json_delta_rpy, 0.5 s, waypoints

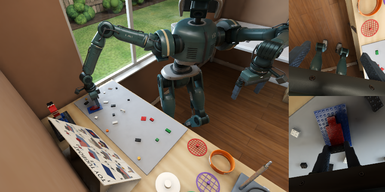R 37 -667 47, 6 8 -100, -97 -21 -7, 31. L 475 21 311, 0 0 -100, 0 -100 0, 110. Base. Camera 851 -540 797, -71 18 -68, 28 96 -4

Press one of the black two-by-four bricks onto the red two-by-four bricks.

{"right": {"position": {"x": -1.8, "y": -1.2, "z": -0.5}, "rotation": {"roll": 0.3, "pitch": -0.1, "yaw": 0.0}, "grip": 0.02}, "left": {"position": {"x": 0.3, "y": 0.0, "z": -0.2}}, "base": {"forward": 0.0, "left": -0.1, "turn_left": 0.0}}
